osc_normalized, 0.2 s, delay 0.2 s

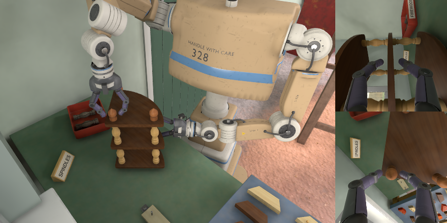R 435 -230 289, -1 0 -100, -60 80 1, 39, tips 0 -28 146, 0 28 147. L 303 -177 137, 36 -93 1, 0 0 -100, 34, tips 0 26 146, 0 -25 147. Base. Camera 870 202 802, -67 -35 -66, -46 89 0

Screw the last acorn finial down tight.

[-0.010, -0.011, 0.142, 0.000, 0.000, 0.000, 0.37, 0.000, 0.000, 0.000, 0.000, 0.000, 0.000, -0.063, 0.179, 0.008, 0.003, 0.001, 0.023, 0.46, 0.000, 0.000, 0.000, 0.000, 0.000, 0.000, 0.000, 0.000, 0.000]
